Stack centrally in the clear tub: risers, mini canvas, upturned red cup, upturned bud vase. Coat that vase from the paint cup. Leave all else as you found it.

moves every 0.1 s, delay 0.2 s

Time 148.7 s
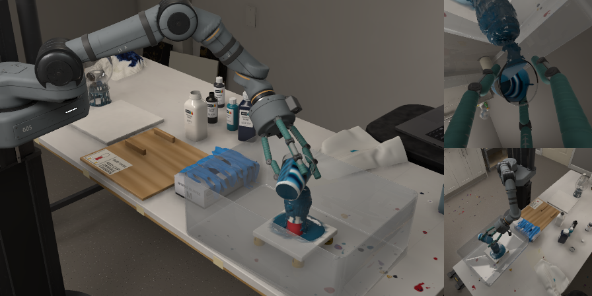C528 R540663529535555424585515551076e469586577

R501499501496500501500
R500499500497500502500
R500499501497500502500
R500499501496500501500
R501499501496500501500
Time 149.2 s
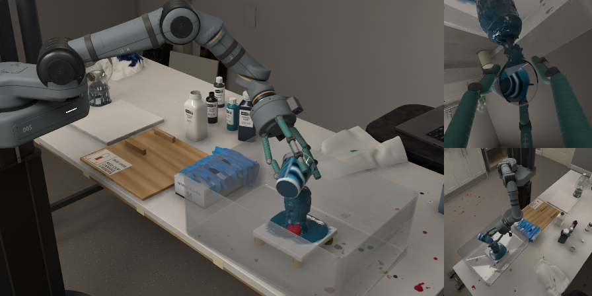C528 R540663529534551421584521549076e470589580

R500499500496500502500
R501499501496500502500
R500499501496500501500
R500500501496500501500
R500499501496500502500
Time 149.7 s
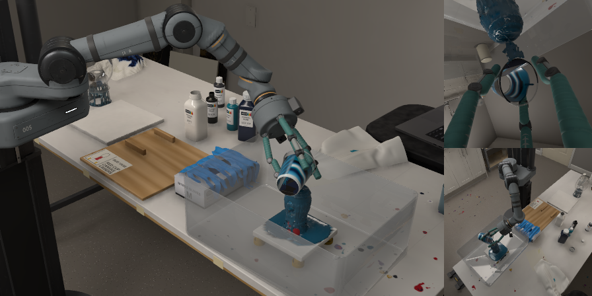C528 R541662530532546417584527548076e471592582

R501499501497500502500
R501499501496499502500
R500499500495500502500
R500499501495500502500
R501499502495500502500
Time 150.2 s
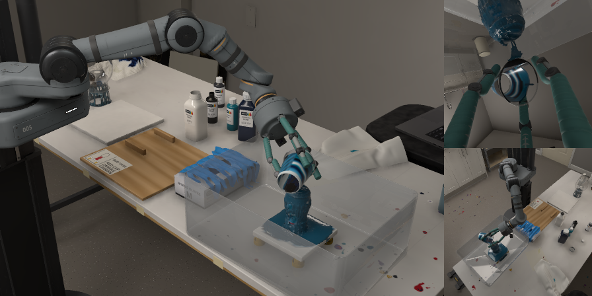C528 R541662530531541414582534546076e472596584

R501498502495500502500
R500499501495500502500
R500499501495500502500
R501499501495500502500
R501499502495500502500
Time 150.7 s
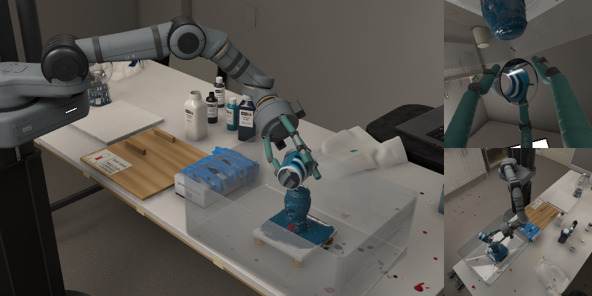C528 R541661531529535411581541542076e473601587

R500499502494500502500
R501499501494499502500
R501499501495499502500
R500499501496500502500
hold
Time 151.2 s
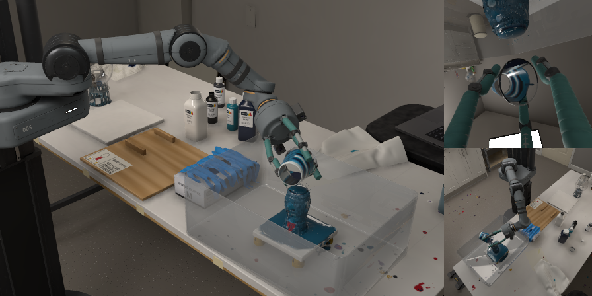C528 R541661532528527408579548538076e474607590

hold
hold
hold
hold
hold
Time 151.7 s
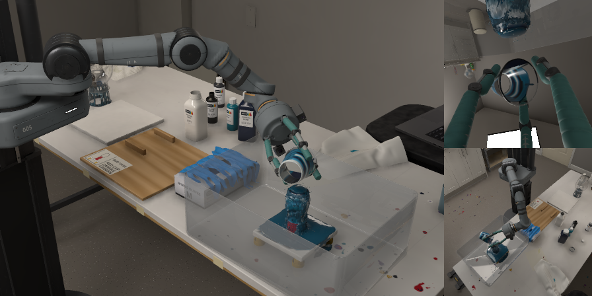C528 R541660532528525407578550537076e474609591

hold
hold
hold
hold
hold
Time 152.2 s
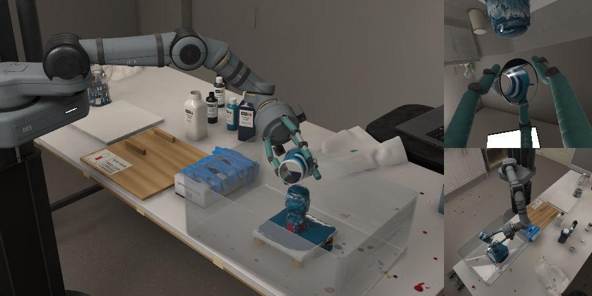C528 R541660532528525407578550537076e474609590

hold
hold
hold
hold
hold
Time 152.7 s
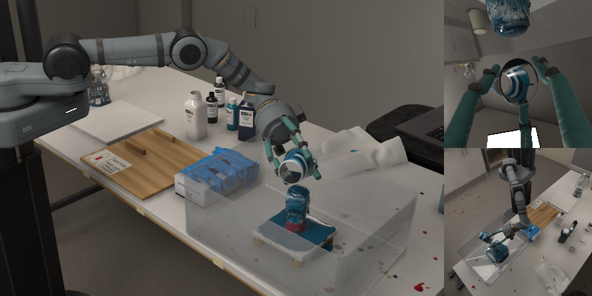C528 R541660532528525407578550537076e474609590

hold
hold
hold
hold
hold
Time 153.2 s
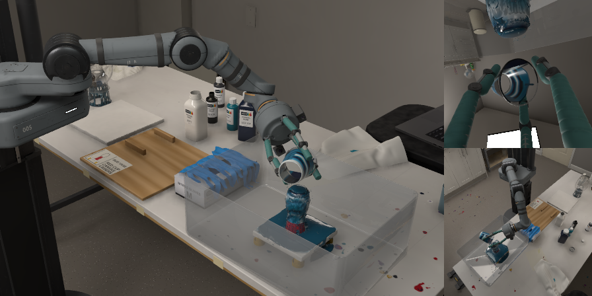C528 R541660532528525407578550537076e474609590

hold
hold
hold
hold
hold
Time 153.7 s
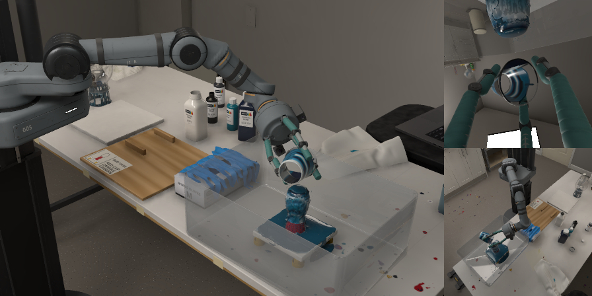C528 R541660532528525407578550537076e474609590

hold
hold
hold
hold
hold
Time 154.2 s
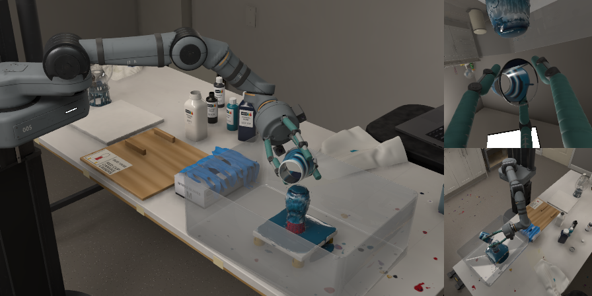C528 R541660532528525407578550537076e474609590

hold
hold
hold
hold
hold
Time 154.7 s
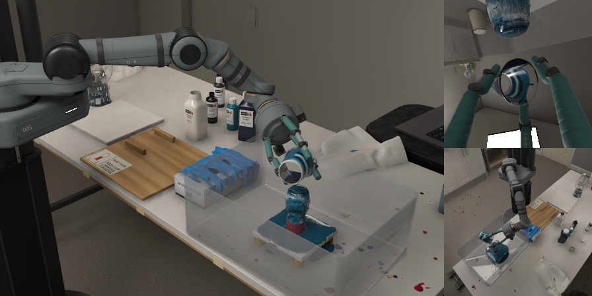C528 R541660532528525407578550537076e474609590

hold
hold
hold
hold
hold
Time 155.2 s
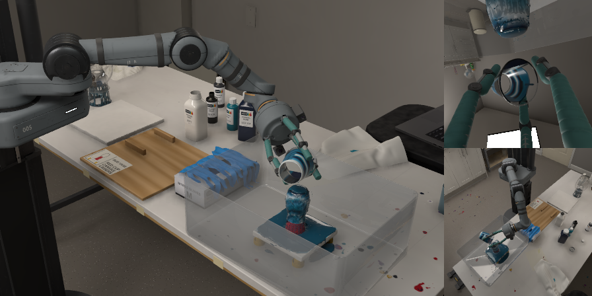C528 R541660532528525407578550537076e474609590

R500500499502500499500
R500501499505500497500
R499501497510500496500
R498502496514500494500
R498502495516500493500
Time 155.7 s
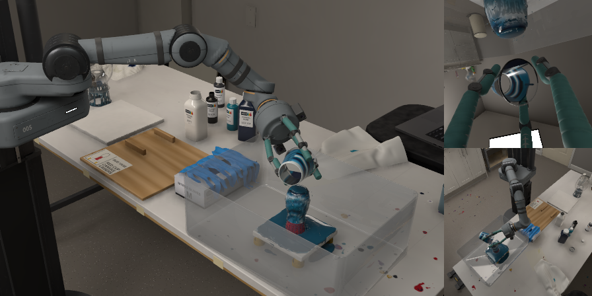C528 R541661532529528409580546539076e474607590

R498502496518500493500
R498500497518501493500
R498499497518501493500
R499498497518500493500
R499496497518500492500
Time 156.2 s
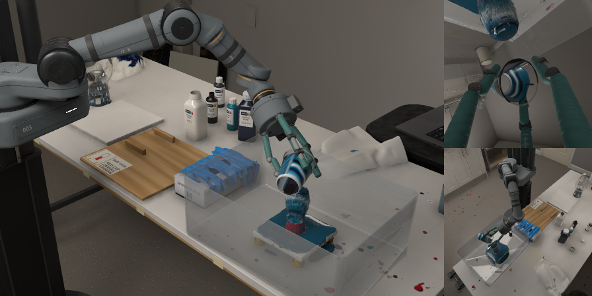C528 R540661530534550420584521549076e470590581

R499495497518500492500
R497495500517500493500
R491491512514500495500
R484486527511499496500
R478485540508497499500
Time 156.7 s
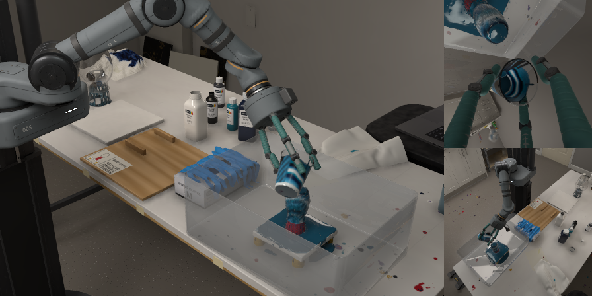C528 R539659529543567439585492552076e463575569

R474487545506495501500
R473490548507492503500
R473492548508490504500
R473493549509488504500
R473495549509488504500
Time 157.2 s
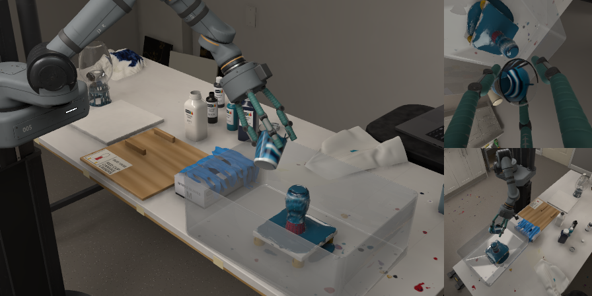C528 R527652552549575455580483558076e450561572

R473496549509488504500
R473497550509487504500
R473498551509488504500e481485507
R472499550509488504500e483487508
R473500551509488504500
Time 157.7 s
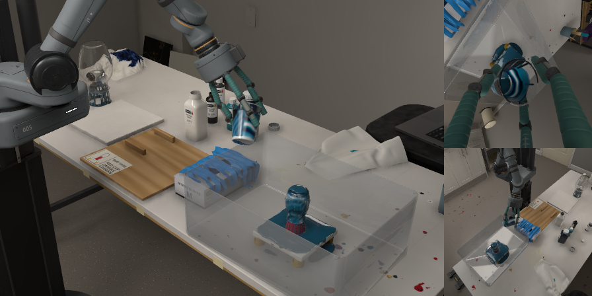C528 R512650579553583480566476571076e436551575

R472501550509489504500
R472502550508489503500
R472502550508488503500
R472503551508489503500
R472504551508489503500
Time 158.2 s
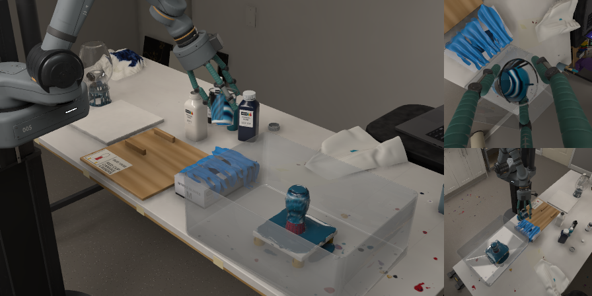C528 R498649606550586504551466579076e427545579

R471505550508489504500
R472505549508489504500
R472506550508489503500
R471508550508489503500
R471508549509489503500
